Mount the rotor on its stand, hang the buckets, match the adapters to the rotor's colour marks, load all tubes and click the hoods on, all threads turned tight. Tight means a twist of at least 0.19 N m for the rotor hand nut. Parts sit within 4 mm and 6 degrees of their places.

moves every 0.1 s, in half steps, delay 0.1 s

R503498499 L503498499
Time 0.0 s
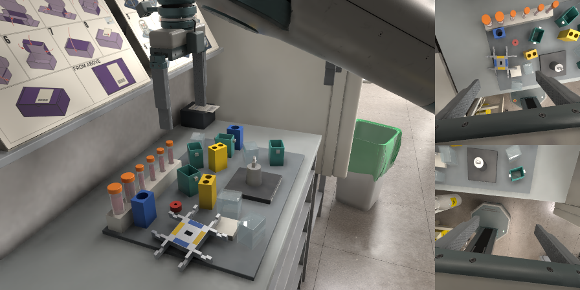C526 R577566478500600500543500590128e605537548 L481566416500600500544500590128e509498334

B499501506
B495504519
B490507537
B486510551
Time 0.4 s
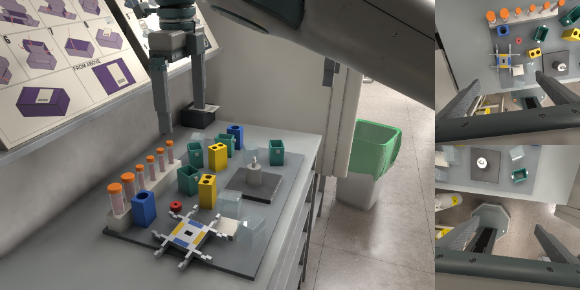C526 R574566475500600499540501592128e602537546 L481566409500600499540501592128e511498330

B484512560
B484512561
B486510556
B489508544
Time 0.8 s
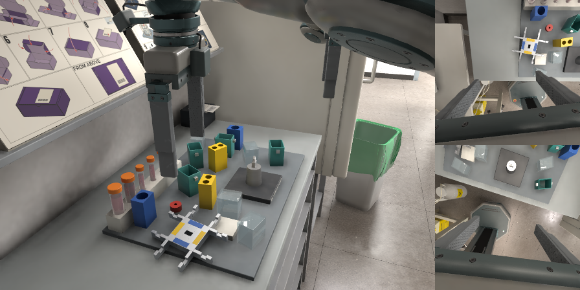C526 R565565452500600500523500597128e580537529 L485566369500600500523500597128e528498301

B493505528
hold
hold
hold
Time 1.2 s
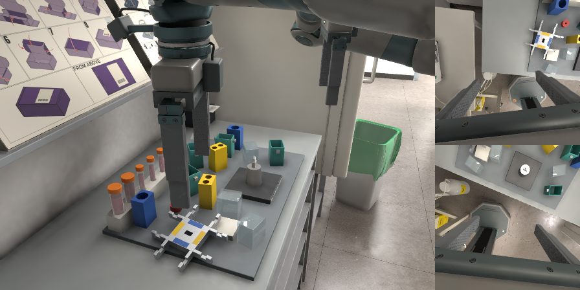C526 R563566444500600500516500599128e570537519 L489566356500600500516500599128e538498287

hold
hold
R485512485502502501500e499492497
R464528479503506499500e497484496
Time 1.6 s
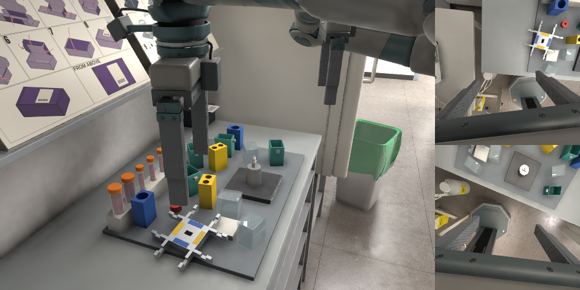C526 R563566444500600500516500599128e570537519 L489566357500600500516500599128e538498287

R437548469504510500500e491470486
R420558463504512500470e486460479
R410566457504512500500e477456466
R406568455505512503500e470460457
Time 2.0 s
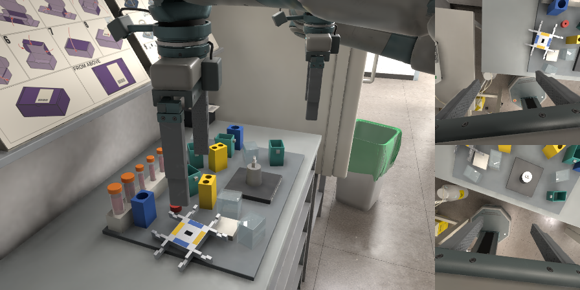C526 R551575439502600503522497598098e569532517 L489566357500600500516500599128e538498287

R406570455505512503500e460482447
R406570455505512503500e452508441
R406570455505512503500
R405570453505514503500
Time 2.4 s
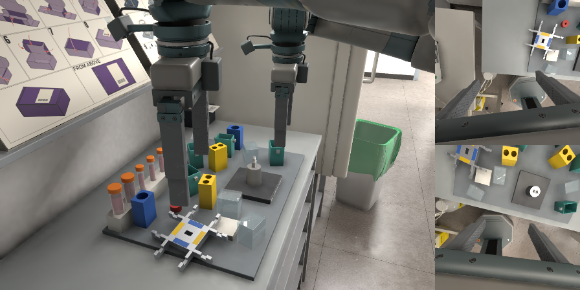C526 R534587431502600506529493595098e562527508 L489566357500600500516500599128e538498287

R405570453505514503500
R407570454504514502500
R407570454504512502500
R407568454506512501500
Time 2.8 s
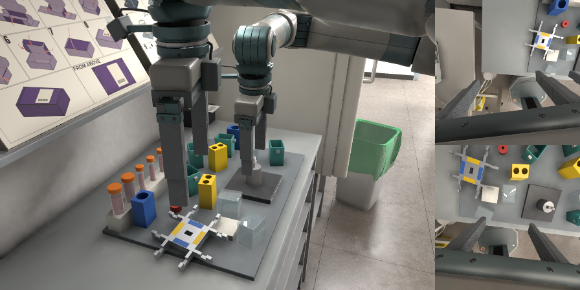C526 R517600423503599509537490592098e553534495 L488566357500600500516500599128e538498287

R407570454506512501500 L504498502
R407570454506512501500
R407570454504512502500
R409568454504514502500
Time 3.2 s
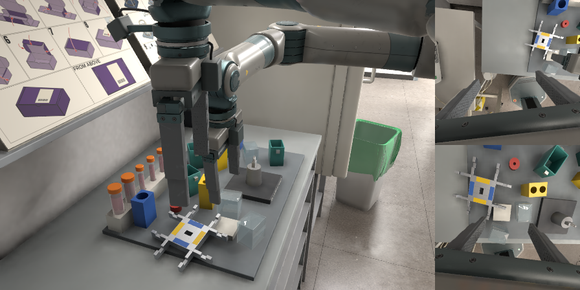C526 R500613415506599513544486589098e545541479 L489566357500600500516500599128e538498287

R410570455505514503500
R418568459506512501500
R437564469504508502500
R461554480
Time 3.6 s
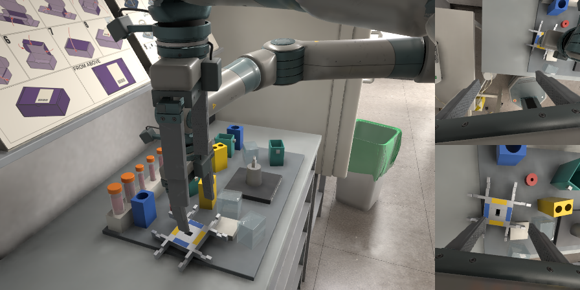C526 R484625408508598516551482584098e540549459 L488566357500600500516500599128e538498287

R482534491501502503500
hold
hold
hold
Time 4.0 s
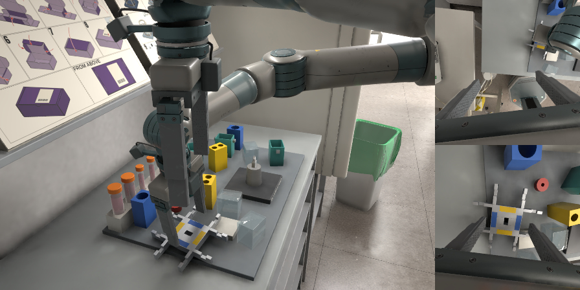C526 R480631406507598517552482583098e539553450 L489566357500600500516500599128e538498287

hold
hold
hold
R504496505
hold
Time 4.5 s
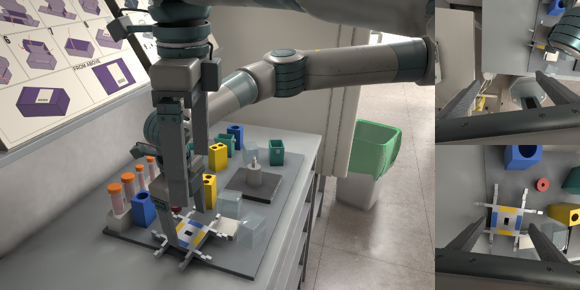C526 R480631406507598517552482583098e539553450 L488566357500600500516500599128e538498287

hold
hold
hold
R504516502498500499500
R503534504
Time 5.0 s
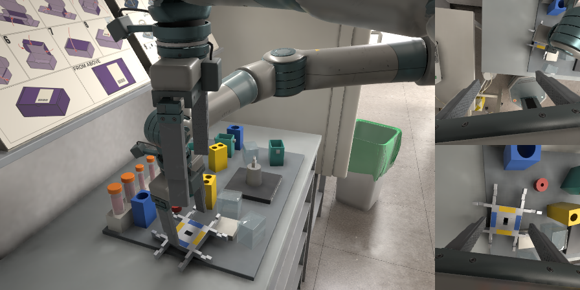C526 R480631406507598516552482583098e539553451 L489566357500600500516500599128e538498287

R504546505
R503542504
R504528502499500502500
hold
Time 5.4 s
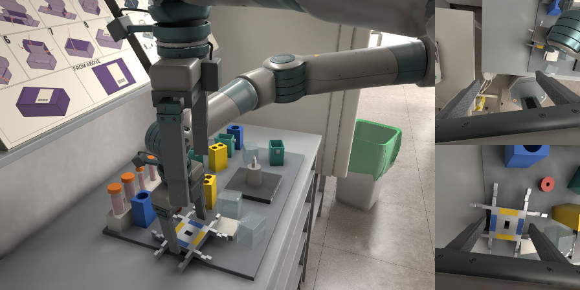C526 R480638406508598516552483584098e540557450 L488566357500600500516500599128e538498287

R504502502
R504500502500500500486
hold
hold
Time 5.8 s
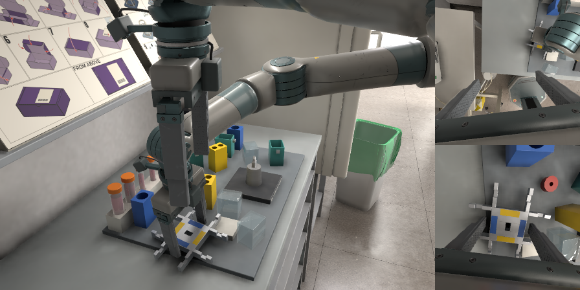C526 R480640406507599515552483584089e540558450 L489566357500600500516500599128e538498287

hold
R504496502500500500484
hold
hold
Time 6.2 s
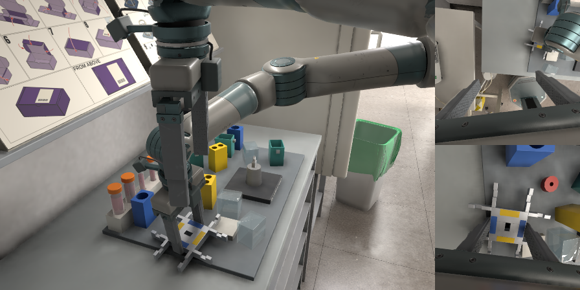C526 R480640406507599516552483584075e540558450 L488566357500600500516500599128e538498287

hold
hold
R504496502500500500490
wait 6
R504466505
R507436508499504502500
R514406516497510501500
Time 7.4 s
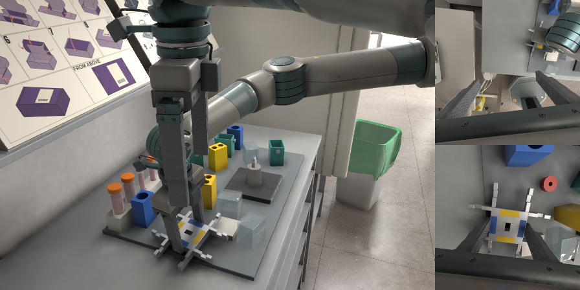C526 R480638406507598516552483584076e540558451 L488566357500600500516500599128e538498287

R525394526497518501500
R537410542497528501500
R545434553496538503500
R552460561495544502500
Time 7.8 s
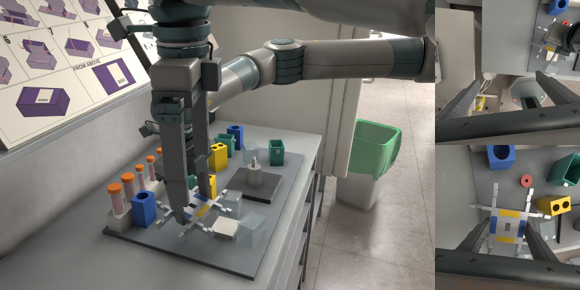C526 R484622411508599513563485576076e540549460 L489566357500600500516500599128e538498287

R552472564495546502500
R552478565495546502500
R552478565496546503500
R553480566495546504500
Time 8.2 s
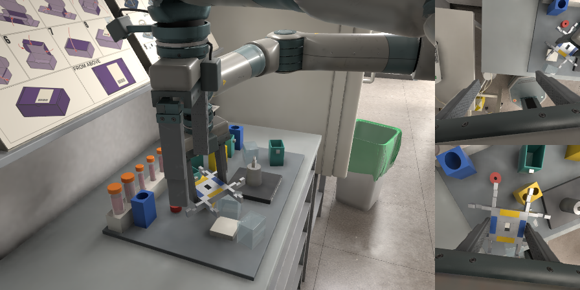C526 R493618423509599508582488556076e544546478 L488566357500600500516500599128e538498287

R554480565495546504500
R552480564496546503500
R552480565498548504500
R552480565498548504500
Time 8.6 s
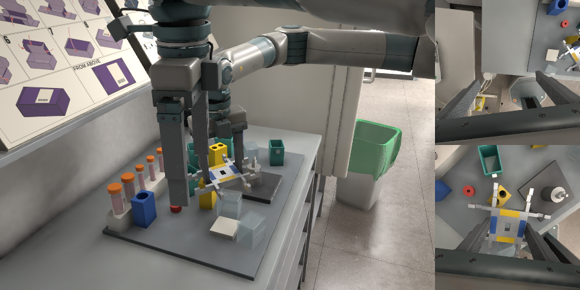C526 R502615434507600503595492531076e552546495 L489566357500600500516500599128e538498287

R552482565498546504500e550488573
R552482565498546504500
R552484565500546504500
R552488565500546504500
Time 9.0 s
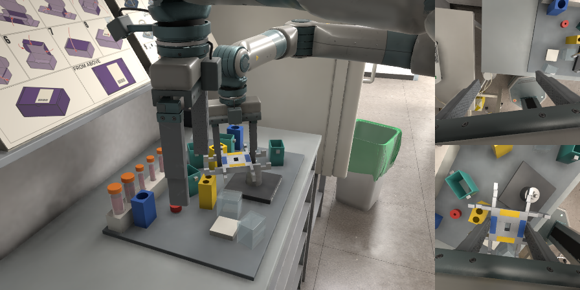C526 R511612446505600500600495502076e561544509 L489566357500600500516500599128e538497287

R550488564499546506500
R549490562500544504500
R546494558500542504500
R538506547501534503500
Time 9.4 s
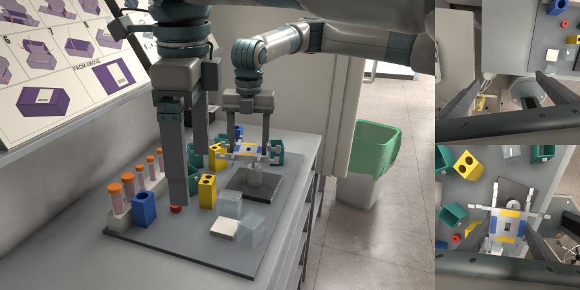C526 R519611457501600499597499474076e573543522 L489566357500600500516500599128e538497287

R527518534501524503500
R516516517
hold
hold
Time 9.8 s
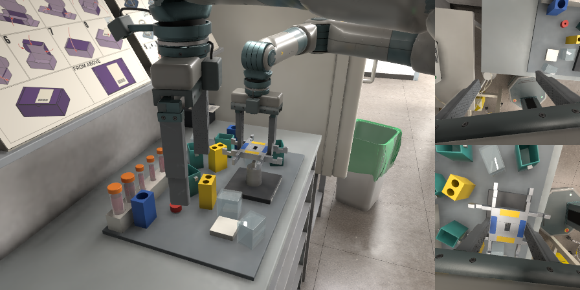C526 R524614463500600499592500461076e580545528 L489566357500600500516500599128e538497287

hold
hold
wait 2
R502496496
hold
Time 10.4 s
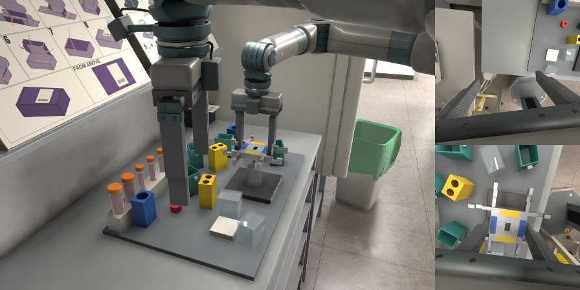C526 R524614463500600499592500461076e580545528 L489566357500600500516500599128e538497287

R502496496
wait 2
R501496498
R501498498
R501508498
